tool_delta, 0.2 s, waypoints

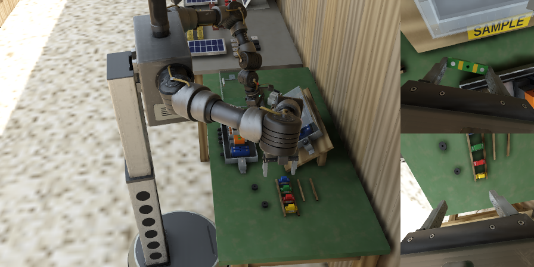R 225 1102 1071, 0 100 0, 100 0 4, 89. L 226 1252 1596, 32 94 -13, -39 0 -92, 77. Base. Camera 1329, -3 65 76, 100 5 0

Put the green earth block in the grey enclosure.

R501499500500500500500 L479512472486500537490 B500500500
